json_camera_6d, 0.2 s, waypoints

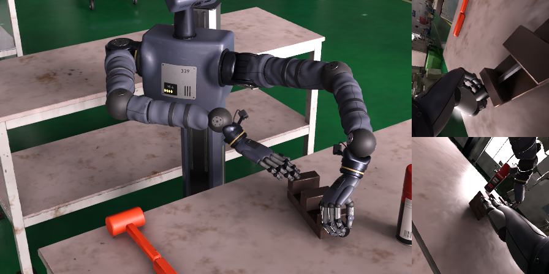R 179 122 1897, 23 91 35, 83 1 -56, 30, tips 56 104 74, 27 144 97, 4 153 102, -18 145 98, -40 123 85. L 348 230 1662, 29 93 21, 90 -34 26, 25, tips 13 -30 123, 21 -69 125, 4 -71 125, -13 -64 122, -28 -67 109. Camera 1064, -2 -88 -48
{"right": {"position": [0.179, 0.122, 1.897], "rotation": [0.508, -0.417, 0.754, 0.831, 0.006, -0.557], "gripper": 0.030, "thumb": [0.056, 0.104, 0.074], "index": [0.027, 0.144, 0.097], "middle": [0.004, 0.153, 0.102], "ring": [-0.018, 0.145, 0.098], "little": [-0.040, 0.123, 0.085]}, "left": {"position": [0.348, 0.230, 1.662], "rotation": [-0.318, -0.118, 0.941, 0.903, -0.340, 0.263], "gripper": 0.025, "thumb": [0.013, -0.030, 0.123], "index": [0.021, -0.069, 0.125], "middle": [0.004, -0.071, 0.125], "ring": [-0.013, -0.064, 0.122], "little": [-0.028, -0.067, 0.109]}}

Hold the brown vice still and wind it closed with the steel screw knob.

{"right": {"position": [0.179, 0.124, 1.897], "rotation": [0.509, -0.419, 0.752, 0.832, 0.014, -0.555], "gripper": 0.027, "thumb": [0.056, 0.104, 0.074], "index": [0.026, 0.143, 0.098], "middle": [0.004, 0.148, 0.107], "ring": [-0.018, 0.145, 0.097], "little": [-0.040, 0.123, 0.085]}, "left": {"position": [0.350, 0.233, 1.663], "rotation": [-0.406, -0.118, 0.906, 0.913, -0.103, 0.395], "gripper": 0.010, "thumb": [0.019, -0.062, 0.109], "index": [0.020, -0.046, 0.117], "middle": [0.005, -0.056, 0.121], "ring": [-0.013, -0.064, 0.122], "little": [-0.028, -0.066, 0.109]}}
